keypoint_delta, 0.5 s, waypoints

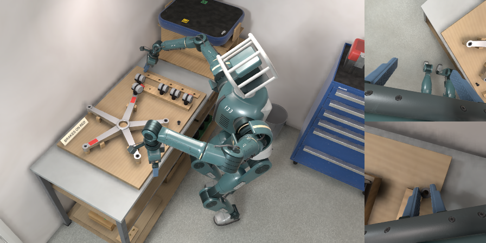R -188 1419 1679, -43 90 -2, -4 1 100, 21. L -70 1107 723, 0 100 0, -21 0 98, 110. Base. Camera 1476, 3 76 65, 100 -5 0

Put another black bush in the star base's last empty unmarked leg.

R500485499499500523501500481 L500500500 B500500500
